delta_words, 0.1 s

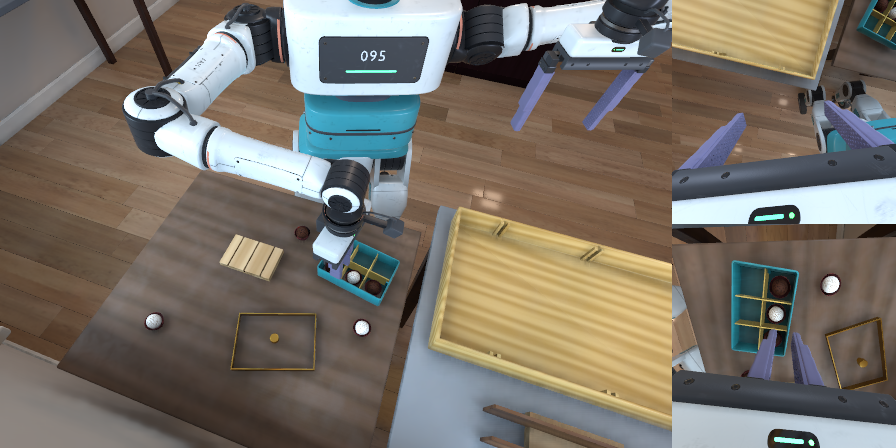R 24 652 324, 0 100 0, -48 0 -88, 24. L 413 426 512, 0 100 0, -100 0 -4, 128. Base. Camera 735, 2 84 55, 100 -2 0

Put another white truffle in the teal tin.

R right 19 up 1 near 43 tipaway 0 L right 0
